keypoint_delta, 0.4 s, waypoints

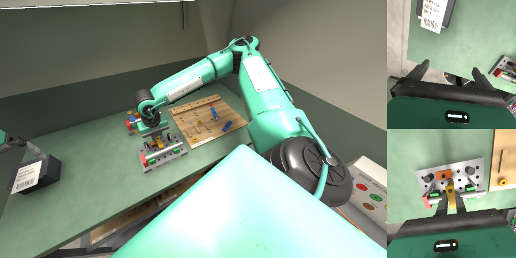R -158 475 353, 0 100 0, 88 0 48, 19. L -510 351 161, 0 100 0, 77 0 64, 110. Base. Head -40 48. Camera 1445, 0 75 66, 100 0 0

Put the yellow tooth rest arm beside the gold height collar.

R500516500517500509483500491 L500500500 B500500500
